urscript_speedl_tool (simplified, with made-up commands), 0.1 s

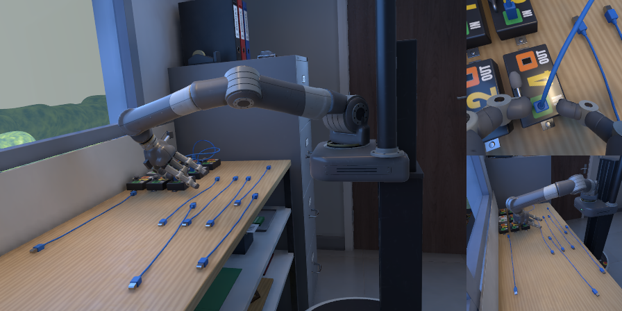R -234 339 1378, 37 83 42, 79 -3 -62, 28, tips 0 -27 158, 30 123 159, 0 25 160, -30 121 160. Base. Camera 378, -2 19 98, 100 9 0

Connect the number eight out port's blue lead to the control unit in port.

speedl(in_tool([-0.005, 0.002, -0.015, -0.52, -0.93, 0.97]), a=5)
rq_move(207)
set_thumb([0.000, 0.000, 0.000])
set_index([0.000, 0.000, 0.000])
set_middle([0.000, 0.000, 0.000])
set_ring([0.000, 0.015, -0.005])
set_base([0.000, 0.000, 0.00])
